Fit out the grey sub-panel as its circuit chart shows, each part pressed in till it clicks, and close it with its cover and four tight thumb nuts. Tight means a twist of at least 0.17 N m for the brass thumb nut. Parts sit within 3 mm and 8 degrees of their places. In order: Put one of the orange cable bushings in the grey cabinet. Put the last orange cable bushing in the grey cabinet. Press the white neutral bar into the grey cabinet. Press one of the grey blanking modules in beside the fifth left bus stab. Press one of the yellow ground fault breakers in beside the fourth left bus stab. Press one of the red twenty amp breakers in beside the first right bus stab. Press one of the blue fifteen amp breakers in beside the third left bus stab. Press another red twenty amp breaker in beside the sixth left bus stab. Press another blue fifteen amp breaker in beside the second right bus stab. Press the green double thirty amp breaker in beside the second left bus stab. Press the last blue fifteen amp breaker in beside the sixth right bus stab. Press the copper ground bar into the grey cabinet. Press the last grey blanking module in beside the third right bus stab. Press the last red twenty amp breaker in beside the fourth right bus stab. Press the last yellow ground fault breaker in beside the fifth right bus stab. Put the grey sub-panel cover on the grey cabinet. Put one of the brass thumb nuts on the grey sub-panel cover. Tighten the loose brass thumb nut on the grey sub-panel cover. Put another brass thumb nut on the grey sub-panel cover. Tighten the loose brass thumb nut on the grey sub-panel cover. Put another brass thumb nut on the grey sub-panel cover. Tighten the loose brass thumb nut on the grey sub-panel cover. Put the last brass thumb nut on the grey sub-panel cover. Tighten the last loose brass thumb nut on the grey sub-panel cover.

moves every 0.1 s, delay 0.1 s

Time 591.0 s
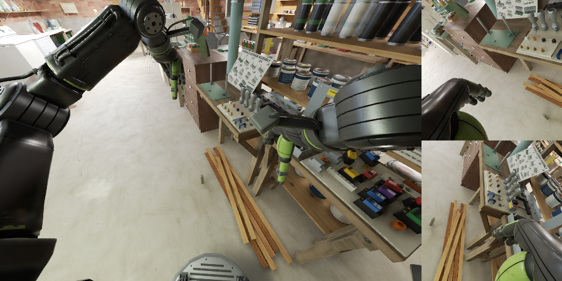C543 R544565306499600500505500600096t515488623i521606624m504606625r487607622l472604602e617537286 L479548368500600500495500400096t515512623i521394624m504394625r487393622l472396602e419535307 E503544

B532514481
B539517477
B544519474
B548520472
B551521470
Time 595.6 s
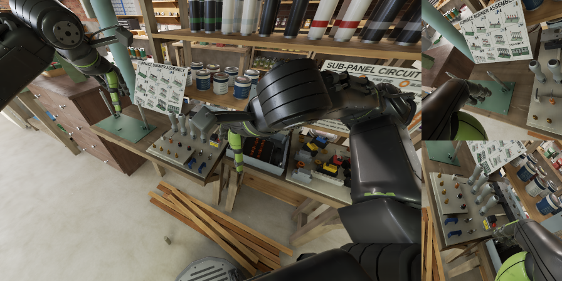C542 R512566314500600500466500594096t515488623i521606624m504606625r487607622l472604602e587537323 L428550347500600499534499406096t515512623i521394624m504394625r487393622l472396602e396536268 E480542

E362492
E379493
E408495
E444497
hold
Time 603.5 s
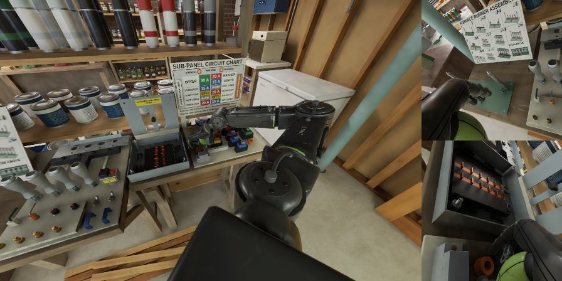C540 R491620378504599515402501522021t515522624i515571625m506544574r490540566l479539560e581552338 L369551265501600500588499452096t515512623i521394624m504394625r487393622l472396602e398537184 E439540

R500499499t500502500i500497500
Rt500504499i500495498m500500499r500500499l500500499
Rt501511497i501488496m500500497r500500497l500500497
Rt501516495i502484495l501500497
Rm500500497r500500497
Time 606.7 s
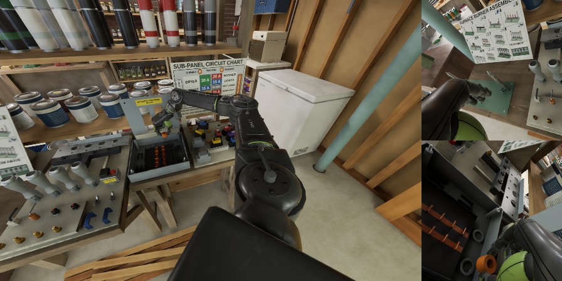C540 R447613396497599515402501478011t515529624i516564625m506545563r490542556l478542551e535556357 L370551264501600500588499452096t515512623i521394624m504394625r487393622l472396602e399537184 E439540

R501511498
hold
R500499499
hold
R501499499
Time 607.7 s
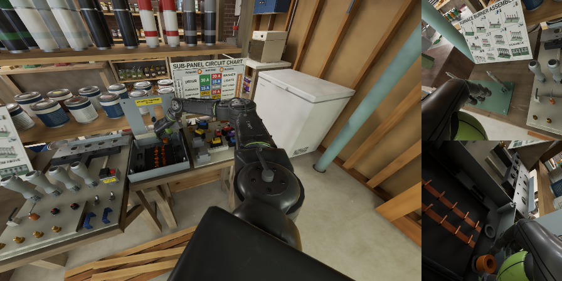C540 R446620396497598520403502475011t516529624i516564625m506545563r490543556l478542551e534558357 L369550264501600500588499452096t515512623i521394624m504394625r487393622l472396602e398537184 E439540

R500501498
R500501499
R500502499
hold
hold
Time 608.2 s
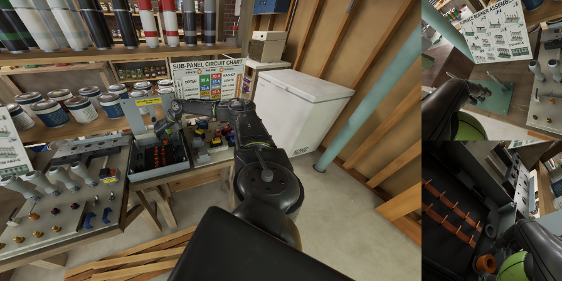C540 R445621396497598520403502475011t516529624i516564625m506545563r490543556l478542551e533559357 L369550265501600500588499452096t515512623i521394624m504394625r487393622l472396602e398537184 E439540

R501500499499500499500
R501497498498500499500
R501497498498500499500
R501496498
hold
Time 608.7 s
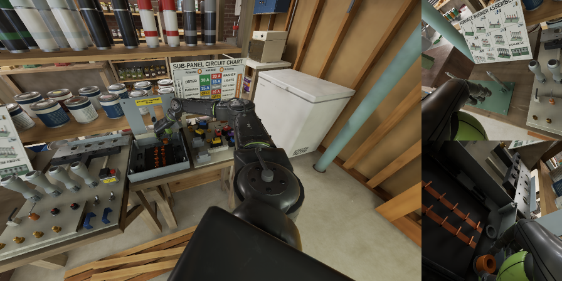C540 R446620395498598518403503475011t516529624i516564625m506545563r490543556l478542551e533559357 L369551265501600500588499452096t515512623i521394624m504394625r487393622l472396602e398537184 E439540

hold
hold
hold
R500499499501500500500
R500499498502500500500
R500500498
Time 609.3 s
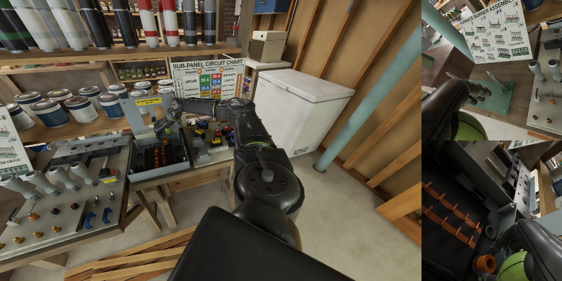C540 R446620395498598518403503475011t516529624i516564625m506545563r490543556l478542551e533559357 L369550264501600500588499452096t515512623i521394624m504394625r487393622l472396602e398537184 E439540

R501501498
R501502498
hold
R500499499
hold
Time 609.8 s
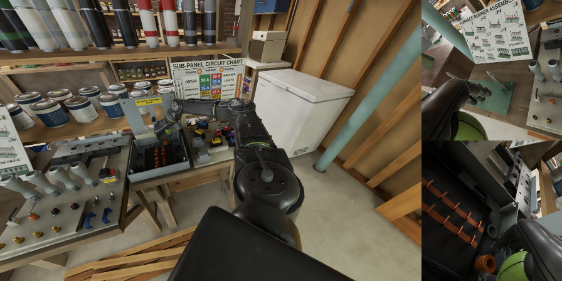C540 R446621395498598519403503475011t516529624i516564625m506545563r490543556l478542551e533559357 L369550264501600500588499452096t515512623i521394624m504394625r487393622l472396602e398537184 E439540

hold
R500499498501500499500
R500500498
R500501499501500500500
R501503499
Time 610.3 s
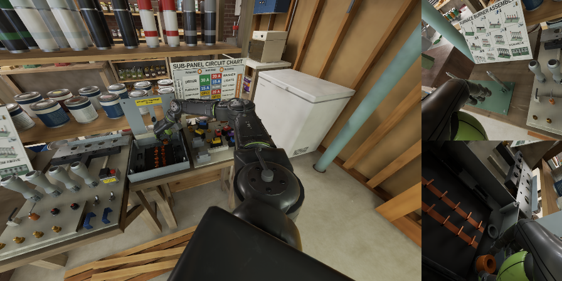C540 R446621395499598520403504475011t516529624i516564625m506545563r490543556l478542551e533559357 L369550264501600500588499452096t515512623i521394624m504394625r487393622l472396602e398537184 E439540

R501503499
R501503499
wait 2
R501501499t501508498i501493498
Rt500501500i500500501
R501500499t500498500i500502500
Rt500497500i500503500
hold
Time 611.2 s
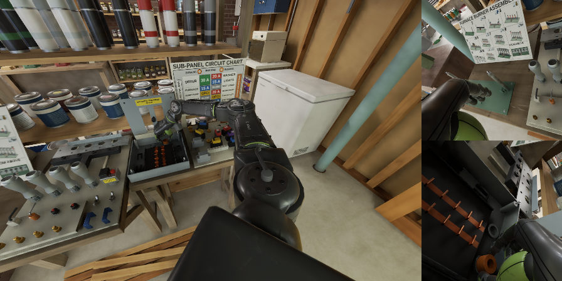C540 R446622395498598521403504475013t516527624i516566625m506545563r490543556l478542551e533559357 L369551265501600500588499452096t515512623i521394624m504394625r487393622l472396602e398537184 E439540

hold
Rt500499500i500501500m500499504r500499502l500499501
R500496498t499498500i499502500m500498507r500500504l501497503
R500487498m500498508r500499504l500498504
R501476499t499497500i499504500m500500506r500497505l501499506
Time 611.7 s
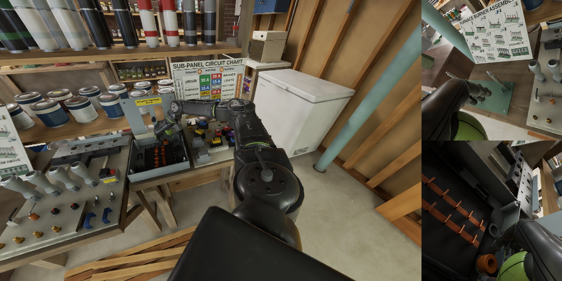C540 R446622395499598521403504475016t516525624i516568625m506544566r490542558l478541552e533559357 L369550264501600500588499452096t515512623i521394624m504394625r487393622l472396602e398537184 E439540

R501462499m500501504r500497504
R504453498m500500502r500499505l501500504
R523459497500499500500m500500502r500500502l500500502
R545472497r500500502
R559486497499499500500r500500501
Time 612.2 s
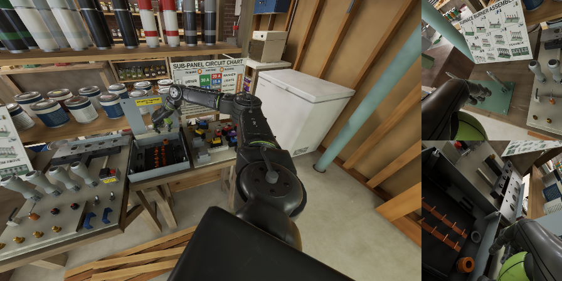C540 R450603395498598521403504475021t515522624i515573625m506543573r490540565l479540559e539554357 L370551264501600500588499452096t515512623i521394624m504394625r487393622l472396602e399537184 E439540

R565495497
R566501497499499501500
R565501497499499501500
R566501497499499500500e544499476
R566502496499499500500e539502475 Le500502502
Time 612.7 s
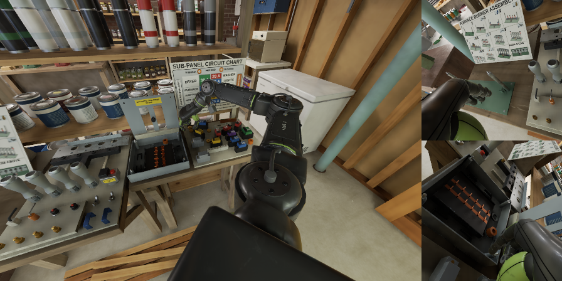C540 R483601394497598519404502474021t515522624i515573625m506543574r490540566l479540559e566552348 L369550264501600500588499452096t515512623i521394624m504394625r487393622l472396602e398537184 E439540

R566502496499499500500e536501474
R566501497499499500500e532500474
R566502497499499500500e527501475
R565501497499499500500e522503476
R565501497499499500500e519503478
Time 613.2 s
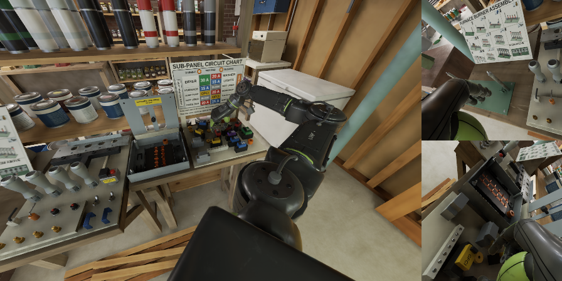C540 R520602393496598518404501472021t515522624i515573625m506543574r490540566l479540559e586553333 L369550265501600500588499452096t515512623i521394624m504394625r487393622l472396602e398537184 E439540

R565501498e515502482
R562501498499499500500e511502485
R557501497
R543501498
R528500498
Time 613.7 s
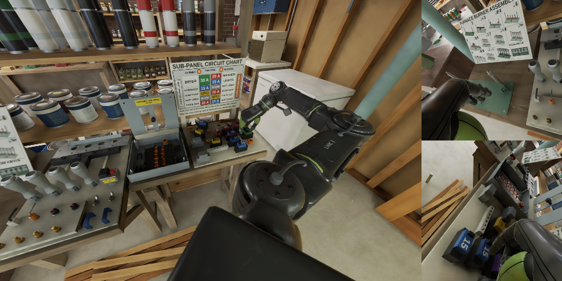C540 R554603392495599516404500471021t515522624i515573625m506543574r490540566l479540559e594555322 L369550265501600500588499452096t515512623i521394624m504394625r487393622l472396602e398537184 E439540

R513499499
hold
R499499499
hold
hold
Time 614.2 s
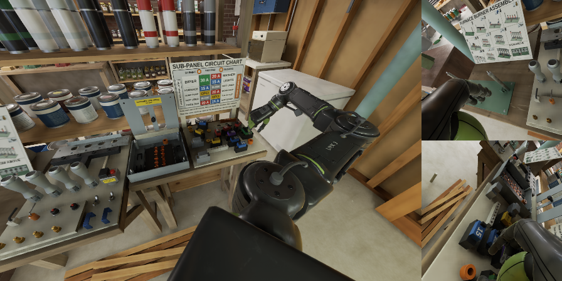C540 R562603391495599515404500470021t515522624i515573625m506543574r490540566l479540559e595555321 L369550265501600500588499452096t515512623i521394624m504394625r487393622l472396602e398537184 E439540

hold
R499508501
R499519503
R498528504
R498532505
R498527504
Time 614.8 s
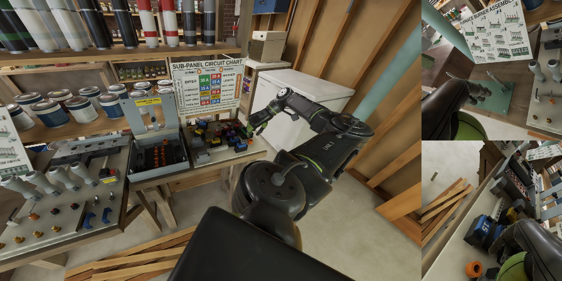C540 R562612393496599515404500470021t515522624i515573625m506543574r490540566l479540559e594557323 L369550265501600500588499452096t515512623i521394624m504394625r487393622l472396602e398537184 E439540

R499519502500500500500t500505500i500495500
R499509500t500511500i500489500
Ri500489500
R500498499t500502500i500497500
Rt501507498i502493497m500500498r500501498l500500499
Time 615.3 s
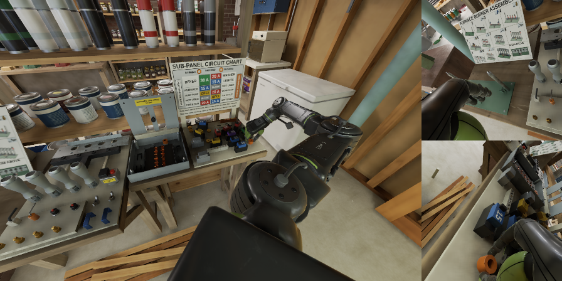C540 R561621394496599515405500470012t515528624i515566626m506543574r490540566l479540559e592559325 L369550264501600500588499452096t515512623i521394624m504394625r487393622l472396602e398537184 E439540

Rt502513496i503486495m500500497r500500497l501500497
Rt501515495i502485495m500500497
Rt501516495i502485495m500500497r500500497l501501498
Rm500500497r500500497l500500498
Rm500500497l500500498
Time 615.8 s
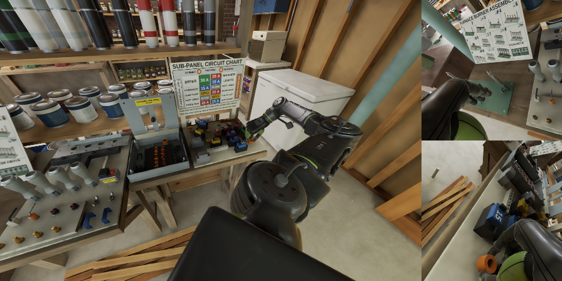C540 R561621394496599515405500470010t516529624i515565625m507543570r490540562l479540556e592559325 L369550265501600500588499452096t515512623i521394624m504394625r487393622l472396602e398537184 E439540

Rm500500497r500500497l500500498
R500498499
R500493498i502485496m500500497r500501497l500501498
R501484496
R502467493
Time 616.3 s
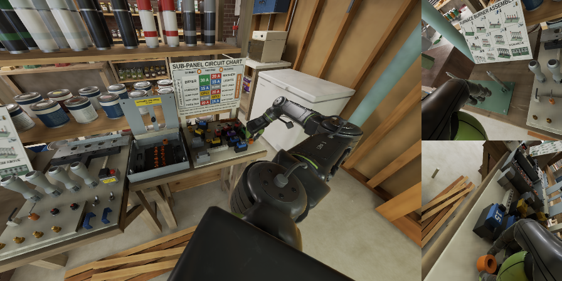C540 R561620394496599515405500470010t516529624i516565625m507543566r491540558l479540553e592559325 L369550265501600500588499452096t515512623i521394624m504394625r487393622l472396602e398537184 E439540

R499453491m500501498r499501499l500501498
R482453491
R462463493499501500500
R446478496m500501499r500502499
R436491499
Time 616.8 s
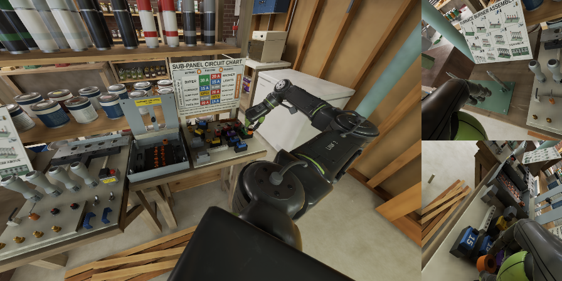C540 R553599391496599515404500471011t516529624i516565625m507544563r490542557l478542551e594554322 L369550265501600500588499452096t515512623i521394624m504394625r487393622l472396602e397537185 E439540

R432497500500500500500
R432499499500501500500
R432499499
R433498499
R433499499500501500500
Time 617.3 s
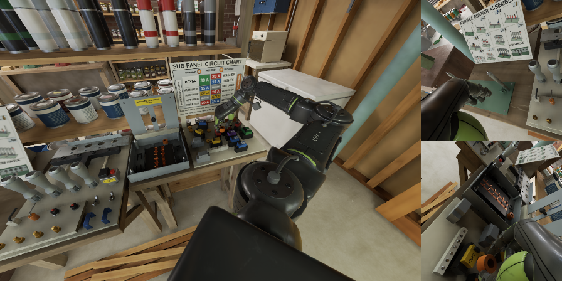C540 R517598391496599515404501472011t516529624i516565625m507545562r490543556l478542551e585552334 L369550265501600500588499452096t515512623i521394624m504394625r487393622l472396602e398537184 E439540

R433499499
R432498499
R433498499
R433498499500501501500
R433498499
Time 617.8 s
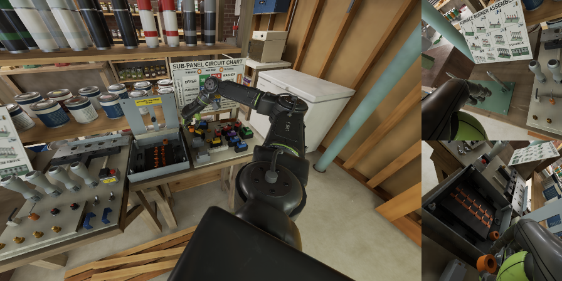C540 R480598391497599515404501473011t516530624i516565625m507545562r490543556l478542551e564552349 L369551265501600500588499452096t515512623i521394624m504394625r487393622l472396602e398537184 E439540

R434498499e445501517
R434500499501501500500e442499513
R433503499e439501508
R438509499e439504503
R456526500500501501500e456509499
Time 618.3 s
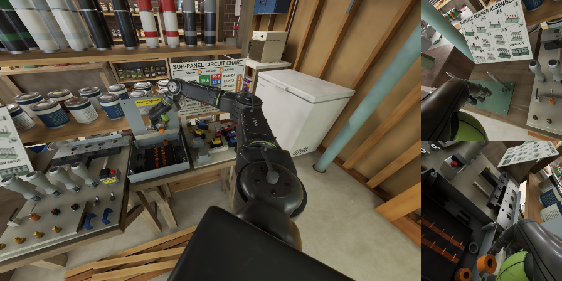C540 R443599391497599515403501474011t516530624i516565625m507545562r490543556l478542551e533554357 L369551264501600500588499452096t515512623i521394624m504394625r487393622l472396602e398537184 E439540

R479542501
R494540501
R500528500
R502514500501501500500
hold
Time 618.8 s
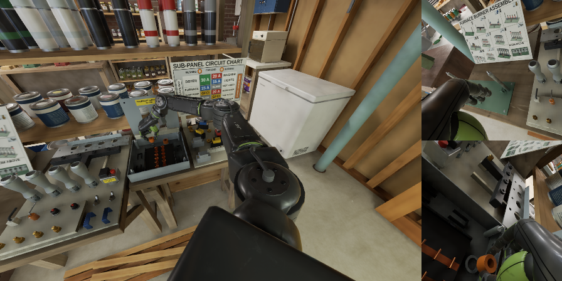C540 R430616391496599514403500475011t516530624i516565625m507545562r490543556l478542551e520560356 L370550264501600500588499452096t515512623i521394624m504394625r487393622l472396602e398537184 E439540

hold
hold
R500501496504500501500
R499504492506500502500
R500504493504500501500
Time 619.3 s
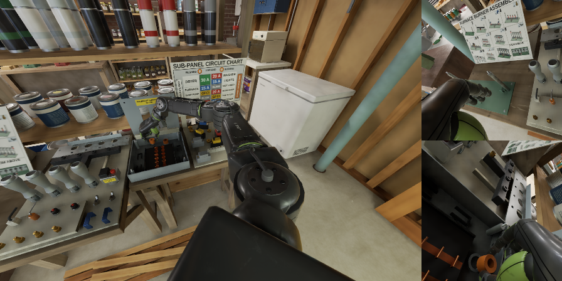C540 R430618391496598517403500476011t516530624i516565625m507545562r490543556l478542551e521560357 L370550264501600500588499452096t515512623i521394624m504394625r487393622l472396602e398537184 E439540

R500503497
R500502499
R500502498
R501501498
R501500499
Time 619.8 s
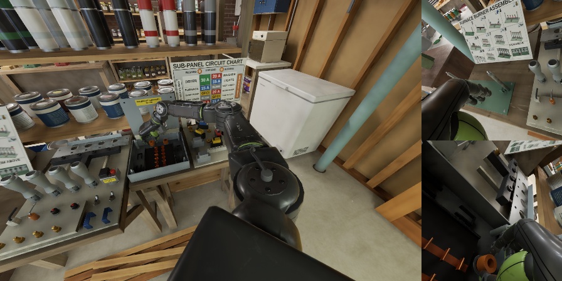C540 R429620390495598521403500475011t516530624i516565625m507545562r490543556l478542551e522561357 L370550264501600500588499452096t515512623i521394624m504394625r487393622l472396602e398537184 E439540

R501499499
hold
hold
R500500499501500501500
R500502499
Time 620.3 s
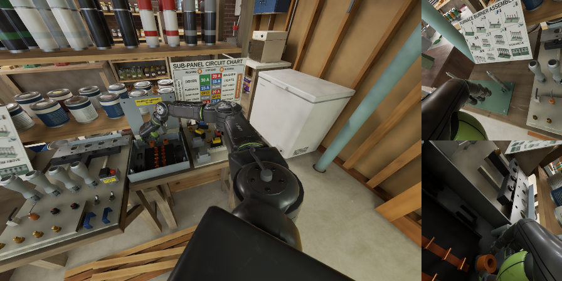C540 R430620390495598520403500475011t516530624i516566625m507545562r490543556l478542551e522561357 L370550265501600500588499452096t515512623i521394624m504394625r487393622l472396602e398537184 E439540

R501503499
R501503498
R501503498
R500504499t502514496i502484495
hold
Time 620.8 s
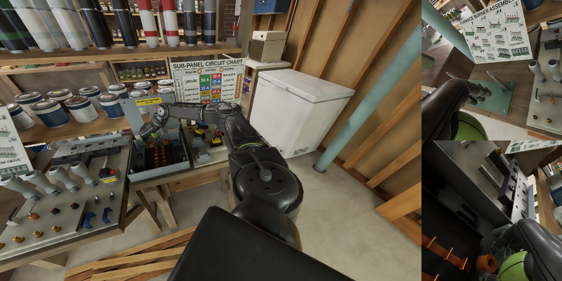C540 R429622390494597521403499475011t515530623i516566625m507545562r490543556l478542551e523562357 L369550265501600500588499452096t515512623i521394624m504394625r487393622l472396602e398537185 E439540

R501503499
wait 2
R501502499t501508498i501492498
R501501499t499500500i500500501
Rt500498500i500502500
Rt500497500i500503500
hold
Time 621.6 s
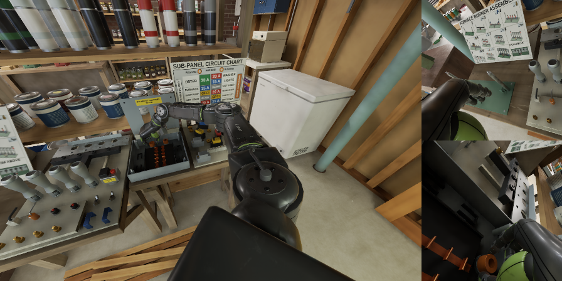C540 R429622390494598521403499475014t515527624i516567626m507545562r490543556l478542551e522562357 L369550265501600500588499452096t515512623i521394624m504394625r487393622l472396602e398537185 E439540

R501498498
Rt500499500m500499503r500498502l500499502
R501496498t500498501i500501500m500498507r500499504l500499503
R501487499m500498507r500497504l501498506
R500476499i499501500m500499507r500499505l500499504
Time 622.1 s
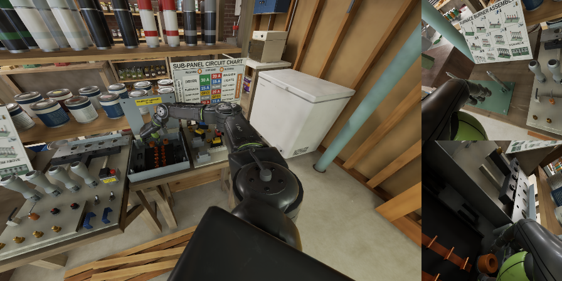C540 R430621389494598521403500475017t515525624i516569625m507543567r490542559l478541553e523562357 L370550264501600500588499452096t515512623i521394624m504394625r487393622l472396602e398537184 E439540

R500462498m500500505r500500504l500500502
R505454498499503501500t500505500i500495500m500501504r500500505l500499504e507480502
R525458501498513503500i500495500e529482502
R547471504496524504500t500503499i500498499e553489499
R561487505496529506500t500508498i501493498m500500499r500500499l501500499
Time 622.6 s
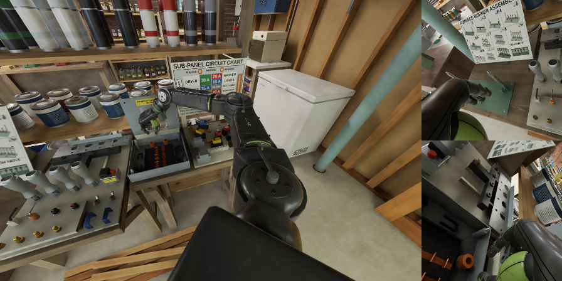C540 R437602390494598520401496489012t516528625i515566625m507544574r490540566l478539559e530555358 L370551264501600500588499452096t515512623i521394624m504394625r487393622l472396602e399537184 E439540

R567497503496530507500t500503499i500496499m499500500r499500500l501500500
R569502498496531507500t500507499i501492499m500500498r500500498l501501498
R568502492497531507500t501511497i502489497m500500497r500500497l501500497
R567502486499531508500m500500497l501500497
R568502482500531508500t499492502i498508502m500500502r500500502l500500502e559498458
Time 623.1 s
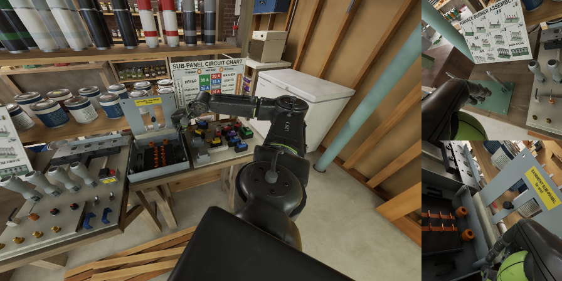C540 R476602389490598519415481550000t516541621i518553622m506544571r490540563l479539556e574552343 L369550264501600500588499452096t515512623i521394624m504394625r487393622l472396602e398537184 E439540

R567503478501531508500m500500502r500500502e553503454
R565503477502531508500m500500502r500500502e546507450 Le500500500
R563502476502531507500m500500501r500500501e539509447
R558503477502528506500r500500501e531513449
R543502482502521504500
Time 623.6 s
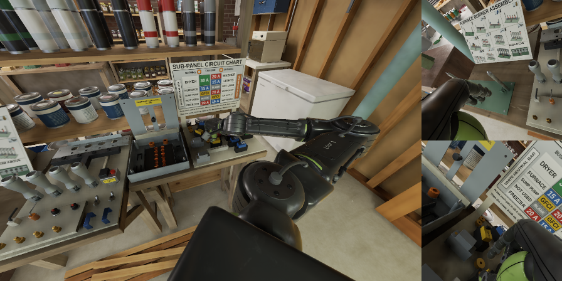C540 R511603377488595529458469585010t515529624i515564625m507544574r490540565l479539559e599556315 L369551265501600500588499452096t515512623i521394624m504394625r487393622l472396602e398537185 E439540

R529502487502514502500
R514501494501508501500
R504500499
hold
hold
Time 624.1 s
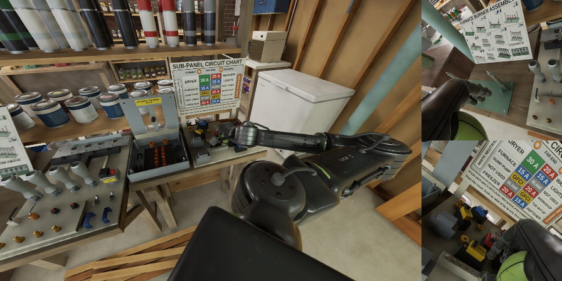C540 R519603374490594533471466590010t515529624i515564625m507544574r490540566l479539559e602558307 L369550265501600500588499452096t515512623i521394624m504394625r487393622l472396602e398537185 E439540

hold
hold
R502507502500499500500
R503515505
R502519507
R500520507
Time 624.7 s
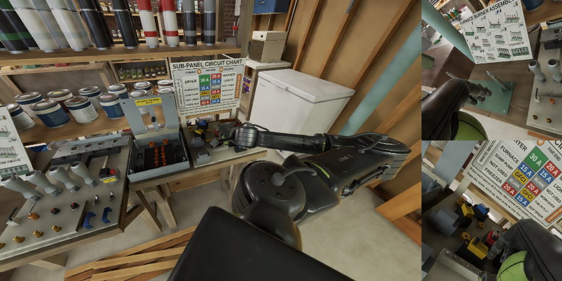C540 R519608376490594532470466589010t515529624i515564625m507544574r490540566l479539559e602559308 L369550265501600500588499452096t515512623i521394624m504394625r487393622l472396602e398537185 E439540

R499520507
R498520506e497513505
R497517505
R498514505t500506500i500496500
R499507504
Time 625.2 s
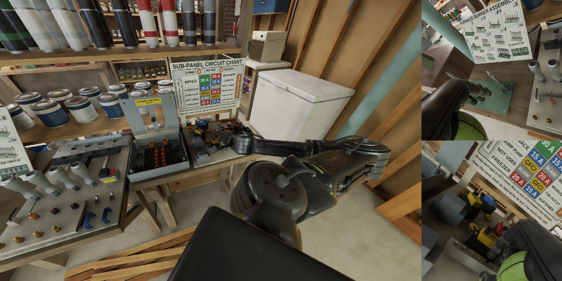C540 R518619379490594532470466589010t515529624i515564625m507544574r490540566l479539559e600565312 L369550265501600500588499452096t515512623i521394624m504394625r487393622l472396602e398537185 E439540

R499501502t500505500i500501500
Rt500501500i500499500
Rt501505498i501494498m500500499r500500499l500500499
Rt501511496i502488496m500500497r500500497l500500497
Rt501514495i502486496
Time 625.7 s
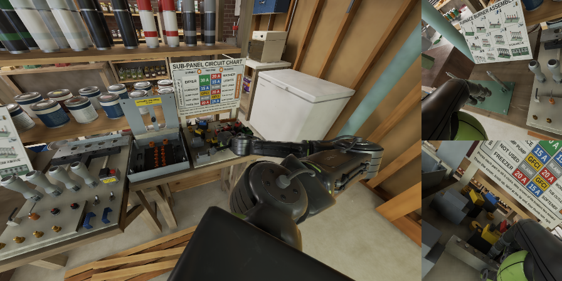C540 R518621380490594532470466589004t515534624i515561625m507544574r490540566l479539559e599565312 L369550265501600500588499452096t515512623i521394624m504394625r487393622l472396602e398537185 E439540

R500497499i502489497m500500497r500500497l501501497
R501492497500499501500m500500497r500500497l501501498
R502485494500497500500i502489496m500500497l501501498
R504469488500491500500t502513496m500500497r500500497l500500498
R503455483500485500500m500500497l500500498
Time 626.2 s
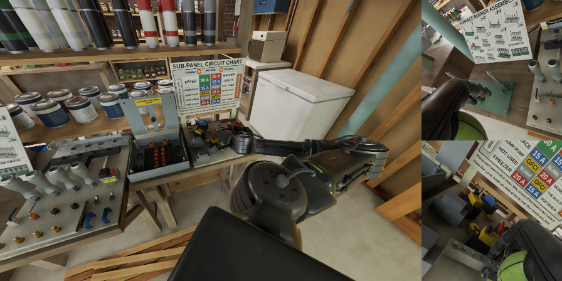C540 R519618379489594532468466589002t515535624i516559625m507544569r490540561l479540555e600563311 L369550265501600500588499452096t515512623i521394624m504394625r487393622l472396602e398537185 E439540

R488453482501480500500m500500497r500501497l500500498
R469461483501478500500
R452477488500478500500m500500497l500501498
R440491493500478500500r499501499
R435497494500478500500
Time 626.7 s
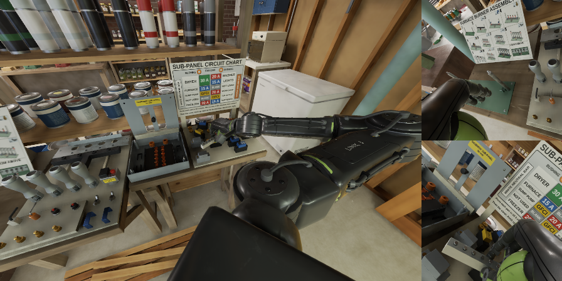C540 R507598372479594526440466572002t515535624i516559625m507544565r490541557l479541552e600543311 L369550265500600500588500452096t515512623i521394624m504394625r487393622l472396602e398537185 E439540

R435498493500478500500
R435498493500478501500m500501499r500501499
R435498493500478501500
R436498493500478501500
R436498493500478501500
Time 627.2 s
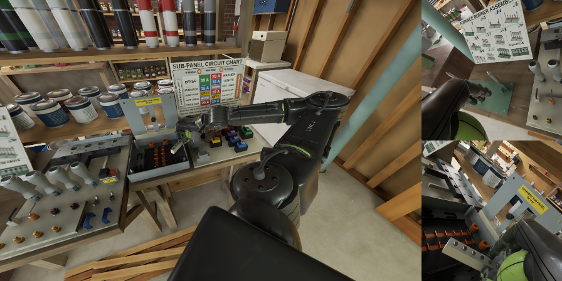C540 R468598367469594513414467538002t515535624i516559625m507545562r490542556l478541551e575547342 L369550265501600500588499452096t515512623i521394624m504394625r487393622l472396602e398537185 E439540

R436497493501477501500
R436498494501477501500
R437502494500478501500e438525522
R440509493500478501500e437522515
R460526495501478501500e451522507
